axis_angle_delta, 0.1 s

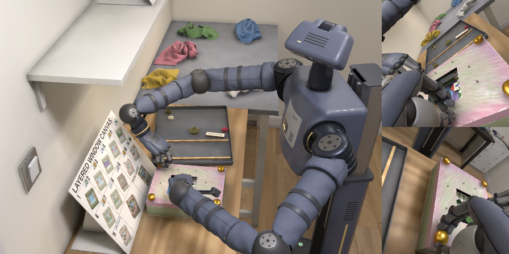R 544 -132 87, 1 0 -100, -85 52 0, 19, tips 15 30 124, 24 63 125, 6 64 125, -10 40 64, -21 39 58. L 469 55 85, -1 -27 -96, 8 96 -27, 3, tips 15 -39 124, 23 -57 126, 6 -56 126, -10 -40 67, -22 -39 60. Base. Camera 554 1149 1165, -8 -81 -59, -99 11 -2

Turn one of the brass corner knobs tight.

right position: 0.2 0.0 -0.1; rotation: 0.00 0.04 -1.00 13.7; gripper: 0.4; thumb: 0.1 1.0 -0.2; index: -0.1 -0.6 -0.2; middle: 0.0 -0.5 -0.2; ring: 0.0 0.0 -0.3; little: 0.1 0.0 -0.3
left position: -0.1 0.2 -1.5; rotation: 0.50 0.80 -0.32 0.6; gripper: 2.5; thumb: -0.1 2.2 0.4; index: 0.0 0.0 0.0; middle: 0.0 0.0 0.0; ring: 0.0 0.0 0.0; little: 0.0 0.0 0.0
